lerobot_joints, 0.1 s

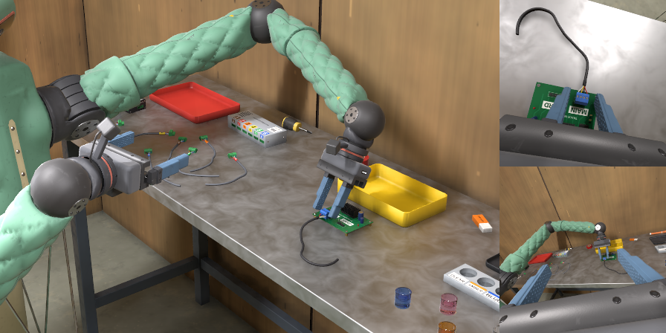R joints 65 26 -31 104 -59 65 -25, 714 13 322, -19 98 -7, 98 18 -10, 110. L joints -39 113 32 101 -45 71 -82, 700 477 32, -6 -49 -87, -99 12 0, 41. Torso joints 472. Camera 1746 -749 888, -66 62 -43, 69 72 -1
{"right_j1.pos": 64.5, "right_j2.pos": 25.9, "right_j3.pos": -31.2, "right_j4.pos": 104.0, "right_j5.pos": -59.0, "right_j6.pos": 64.8, "right_j7.pos": -25.4, "right_grip.pos": 100, "left_j1.pos": -39.1, "left_j2.pos": 112.6, "left_j3.pos": 31.9, "left_j4.pos": 101.3, "left_j5.pos": -44.6, "left_j6.pos": 71.0, "left_j7.pos": -82.1, "left_grip.pos": 37, "t1.pos": 471.8}

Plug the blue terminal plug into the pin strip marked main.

{"right_j1.pos": 64.5, "right_j2.pos": 25.8, "right_j3.pos": -31.2, "right_j4.pos": 104.0, "right_j5.pos": -59.0, "right_j6.pos": 64.8, "right_j7.pos": -25.5, "right_grip.pos": 100, "left_j1.pos": -39.0, "left_j2.pos": 112.6, "left_j3.pos": 31.9, "left_j4.pos": 101.2, "left_j5.pos": -44.5, "left_j6.pos": 71.2, "left_j7.pos": -82.1, "left_grip.pos": 37, "t1.pos": 471.8}
